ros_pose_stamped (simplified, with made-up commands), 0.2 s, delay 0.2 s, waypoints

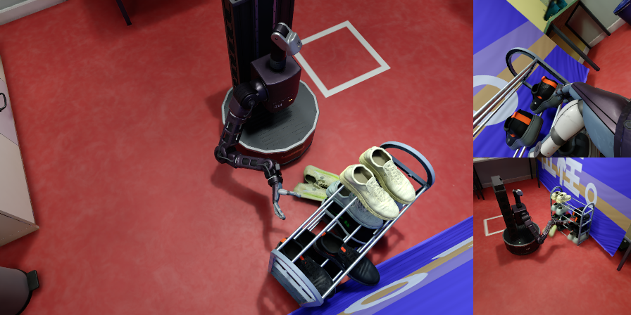R 553 -216 425, 91 41 4, 41 -91 -7, 81, tips 13 -15 101, 18 94 102, 4 94 103, -10 95 100, -24 92 83. Base. Camera 839 -512 1743, -40 14 -90, 45 89 -7
pose: {position: {x: 0.5526, y: -0.2162, z: 0.4246}, orientation: {x: -0.684, y: -0.122, z: -0.697, w: 0.178}}
gripper: {position: 0.0806}
thumb: {thumb_x: 0.0127, thumb_y: -0.0147, thumb_z: 0.1009}
index: {index_x: 0.0178, index_y: 0.0938, index_z: 0.1019}
middle: {middle_x: 0.0036, middle_y: 0.0942, middle_z: 0.1027}
ring: {ring_x: -0.0105, ring_y: 0.0950, ring_z: 0.0995}
little: {little_x: -0.0240, little_y: 0.0921, little_z: 0.0826}
base: {forward: 0.0000, left: 0.0000, turn_left: 0.000}

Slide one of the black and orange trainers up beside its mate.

pose: {position: {x: 0.5797, y: -0.2076, z: 0.4245}, orientation: {x: -0.683, y: -0.125, z: -0.697, w: 0.176}}
thumb: {thumb_x: 0.0127, thumb_y: -0.0187, thumb_z: 0.0989}
index: {index_x: 0.0178, index_y: 0.0978, index_z: 0.0999}
middle: {middle_x: 0.0036, middle_y: 0.0982, middle_z: 0.1007}
ring: {ring_x: -0.0105, ring_y: 0.0989, ring_z: 0.0975}
little: {little_x: -0.0240, little_y: 0.0961, little_z: 0.0796}
base: {forward: 0.0003, left: 0.0001, turn_left: 0.000}
